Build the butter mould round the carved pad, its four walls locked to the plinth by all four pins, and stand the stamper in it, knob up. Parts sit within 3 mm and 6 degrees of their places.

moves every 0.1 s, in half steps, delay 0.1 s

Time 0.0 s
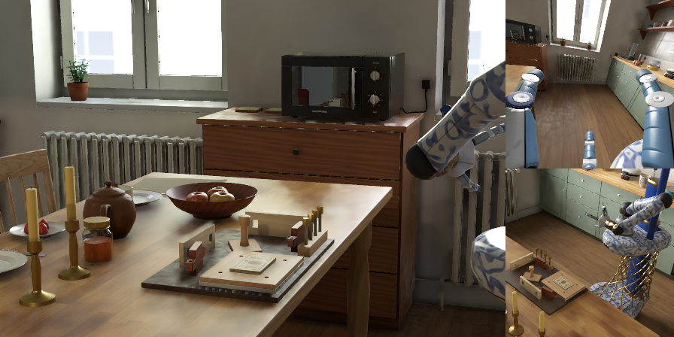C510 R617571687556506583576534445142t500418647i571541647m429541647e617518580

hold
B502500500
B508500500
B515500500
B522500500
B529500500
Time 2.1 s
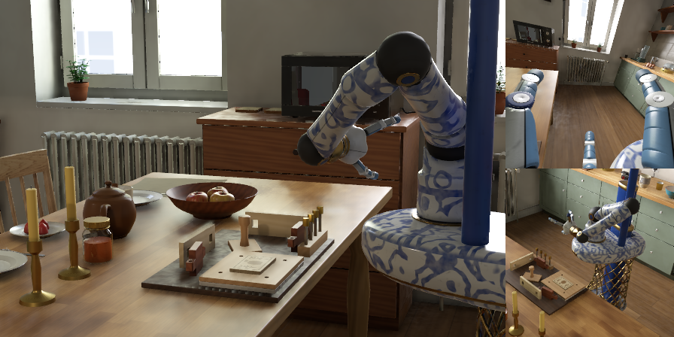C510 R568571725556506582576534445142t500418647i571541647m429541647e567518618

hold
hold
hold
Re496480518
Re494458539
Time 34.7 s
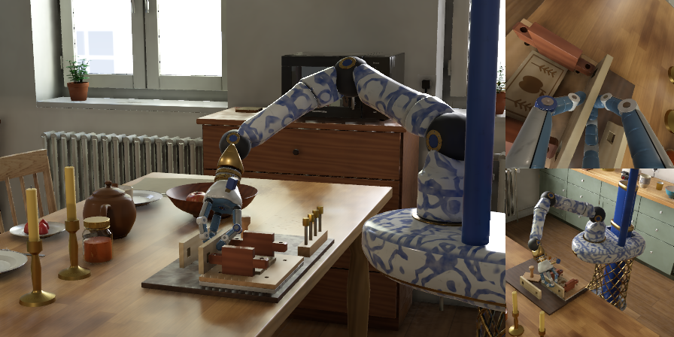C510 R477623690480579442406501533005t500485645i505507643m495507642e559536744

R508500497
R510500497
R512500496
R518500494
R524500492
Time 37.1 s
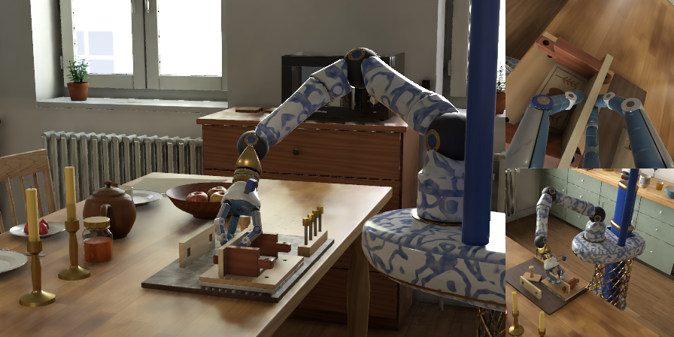C510 R488623686481579442406501533013t500481645i509510643m492510642e565531746

R500450500
R505430504502500499500t500500501i504501501m496501501
R514424512506500498500t500498501i506501502m494501503e533450488
R532438526512500496500t500497501i507501502m493501503
R554464547521500492500i506501502m494500503
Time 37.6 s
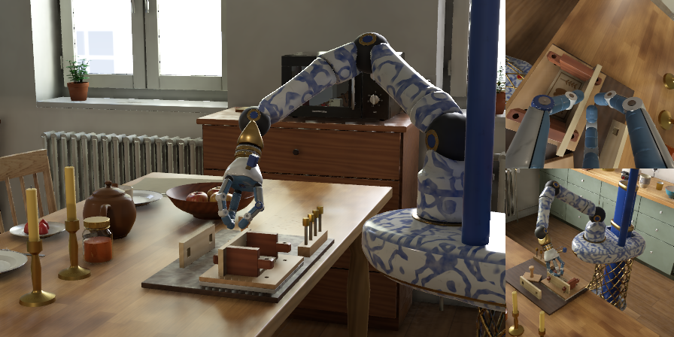C510 R491607689481582446406500533020t500480646i514510645m487511645e572518742

R569486561529500489500t500498501i505501502m495500502
R575498564533500488500
R576504566533500488500
R576506566533500488500
R577506568533500488500e533450454
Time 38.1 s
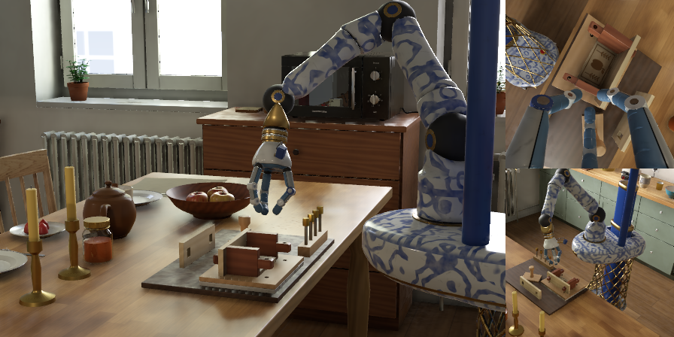C510 R511606707490596473406500534026t500478647i518511646m482511646e584500731

R577506568535500487500e529456451
R575512564533500488500m499500500
R566518556530500490500
R548528542523500491500
R523540521
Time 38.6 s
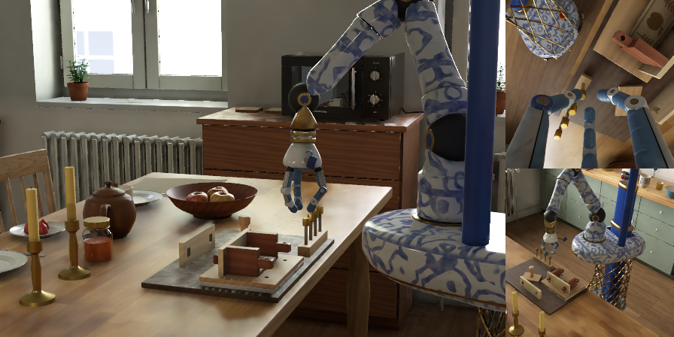C510 R530611723498600499406499534027t500478647i518511646m481511647e589492720

R505542506
R500530500
R500516497
hold
hold
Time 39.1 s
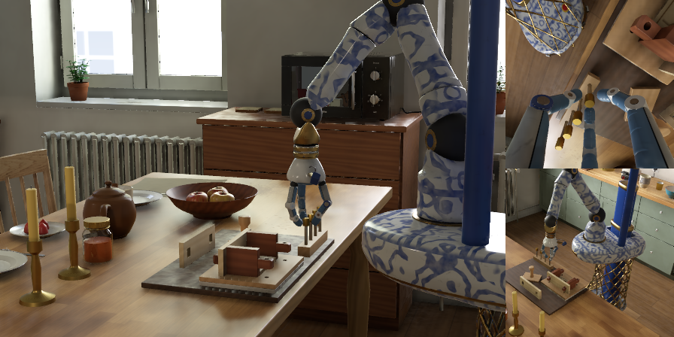C510 R531618724499600500406499534027t500478647i518511646m481511647e585494723

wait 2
Rt500503500i498499500m502499500
Rt500505500i496497500m504498500
Rt500505500m504498500
Rt500505500i496497500m504498500
Rt500505500i496498500m504498500
Rt500505500i496498500m504498500
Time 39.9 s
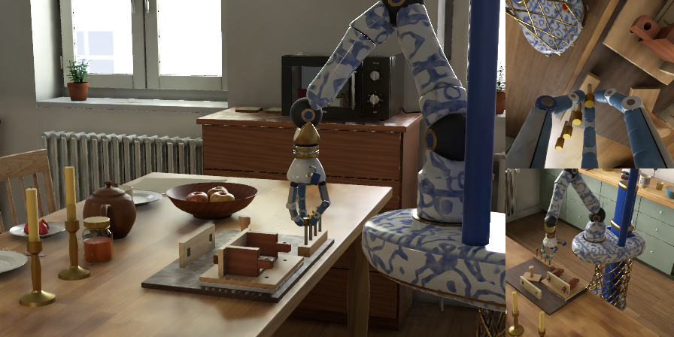C510 R530618724499600500406499534018t500484647i515508646m485509647e585494723

Rt500505500i496498500m504497500
Rt500503499i496497498m504497498
Rt500508495i488493493m512493493
Rt500514491i481489487m519489487
R500496500t500516490i480489486m520489486
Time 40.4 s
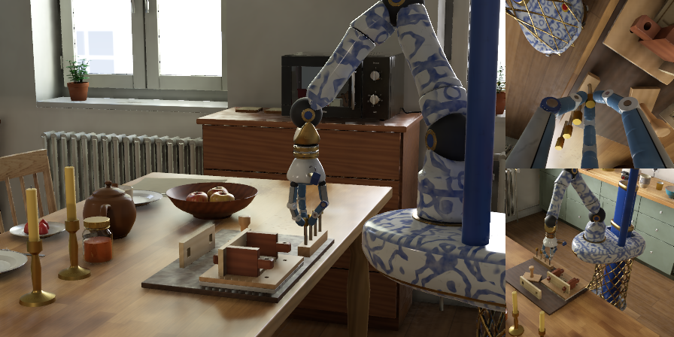C510 R530618724499600500406499534011t500487647i512507646m487507647e585494723

R500470500t500515492i481490487
R497444500
R489432495i481490488e529476471
R475432486500500500500m519490488e517482475
R447448472
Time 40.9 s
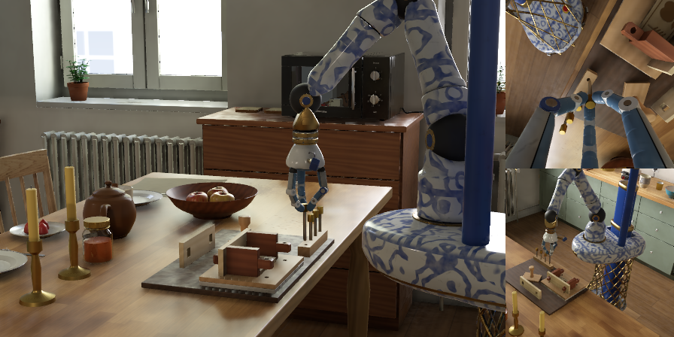C510 R529606723499600501406499534010t500488646i512506646m488507646e590489716

R422464461
R411474456
R410474455
R412474455
R414478454
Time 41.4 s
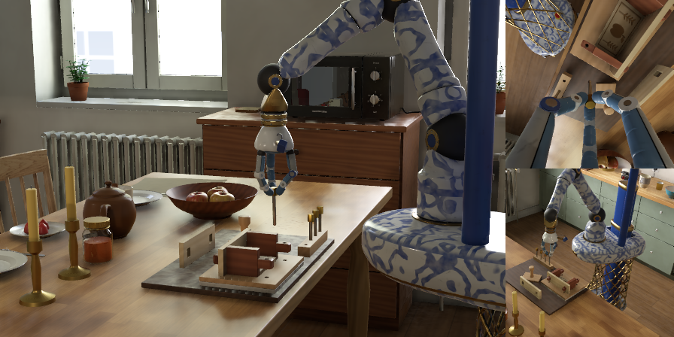C510 R509597714500600501406499534010t500488646i512506646m488507646e579492717

R424496461e441532504
R441510471e450532507
R469510485
R491504494
hold
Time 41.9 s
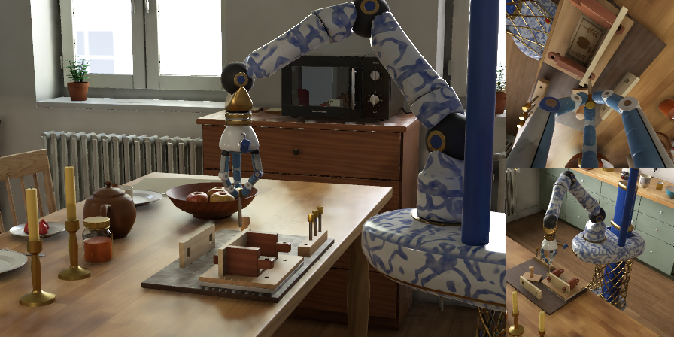C510 R491596705500600501406500534010t500488646i512506646m488507646e565500717

hold
R503508500500500503500
R506516498501500504500
R506522498
R503524498501500502500
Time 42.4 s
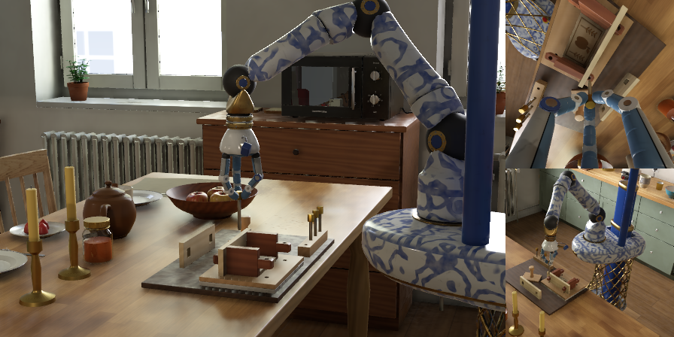C510 R492598704498600501406498534010t500488646i512506646m488507646e565500717

R500520500
R501514502i480491488
R501512502
R500510500
R499506498
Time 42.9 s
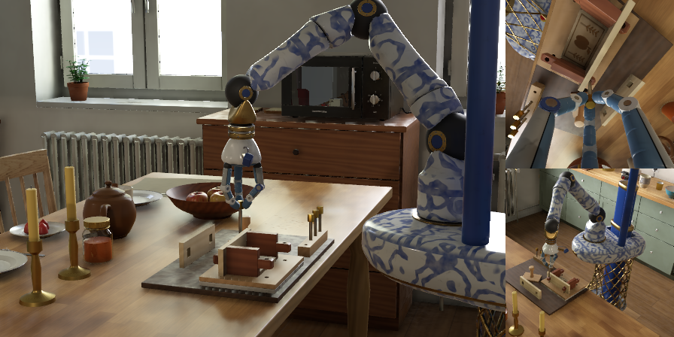C510 R492603704497600501406497534010t500488646i511506646m488507646e564501718

hold
hold
hold
R501512502
R503526500
R502532499
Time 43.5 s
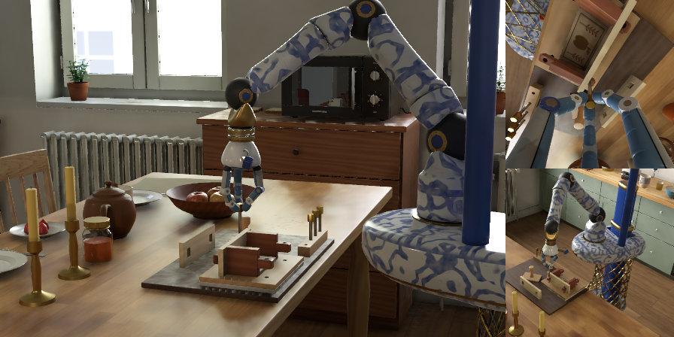C510 R492605704497600501406497534010t500488646i511506646m488507646e563502718

R502530499499500498500
R502524499
R500518500
R500514500
R502512499t500513493i480491488m520490487
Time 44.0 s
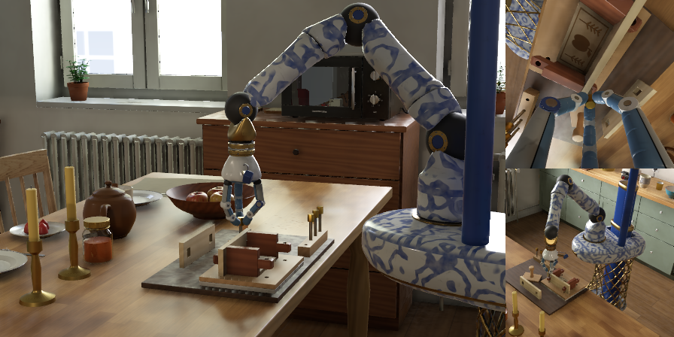C510 R492613704498600501406498534010t500488646i511506646m488507646e559505719

R502510499
R500508500
hold
hold
Rt500510495i485494491m515492491
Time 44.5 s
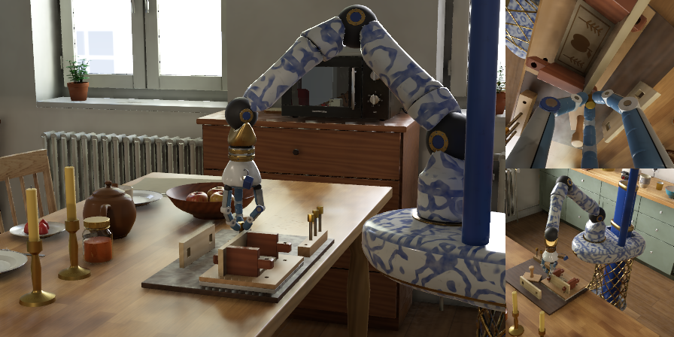C510 R493615704498600501406498534011t500488646i512507646m487507646e558506719

Rt500503498i495498497m506497497
Rt500499500i501500500m499500500
Rt500499500i501500500m499501500
Rt500498500i501501500m499501500
Rt500498500i501501500m499501500
Rt500493500i505503500m495503500
Ri505504500m495503500
Rt500494500i504503500m496502500
hold
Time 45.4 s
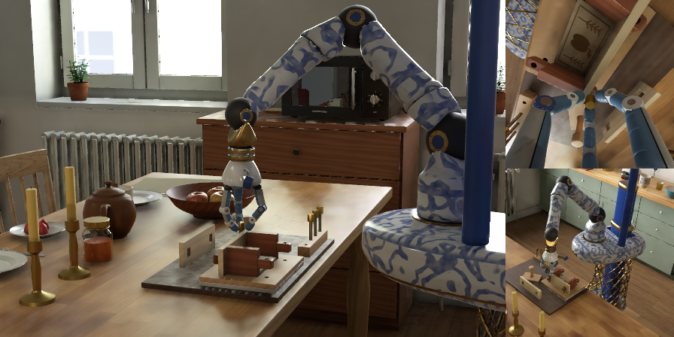C510 R492615704498600501406498534024t500480646i517510646m482510646e558506719

R501494502
R504470502e516488501
R510444507e530476498
R531446522e546468498
R553464538502500499500e557466503
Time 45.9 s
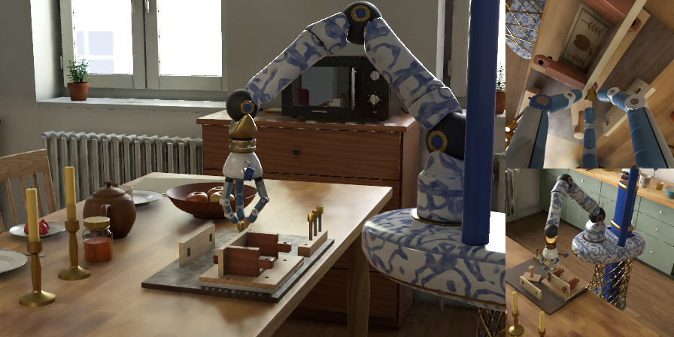C510 R494609705498600501406497534027t500478646i518511646m481511646e562503719

R567488550e559472509
R575506554
R576514556499500498500
R575514554
R575514554
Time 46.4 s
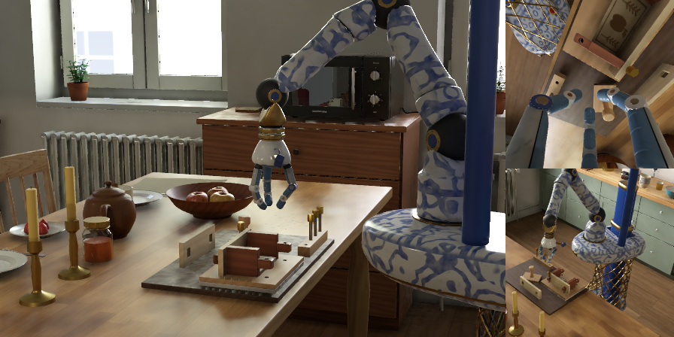C510 R512606718498600501406497534027t500478646i518511646m481511646e578495721

R576514556
R577514558500500497500e550494510
R571516552
R544530532
R514540509
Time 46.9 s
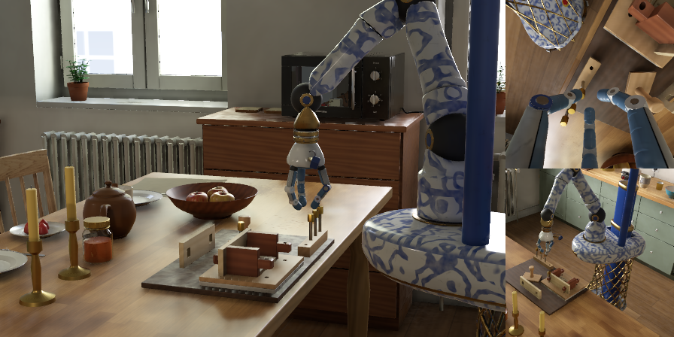C510 R532610733498600501406498534027t500478646i518511646m481511646e592492723

R500536500
R500524500
R500512500
hold
hold
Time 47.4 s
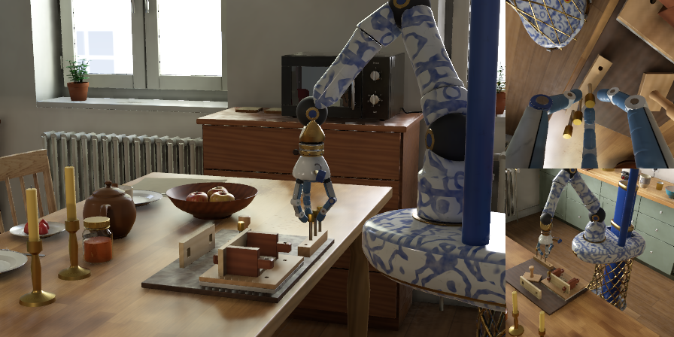C510 R534618734499600501406499534027t500478646i518511646m481511646e589495726

hold
Rt500504500i497498500m504498500
hold
Ri497498500m504498500
Rt500504500i496498500m504498500
Ri497498500m504498500
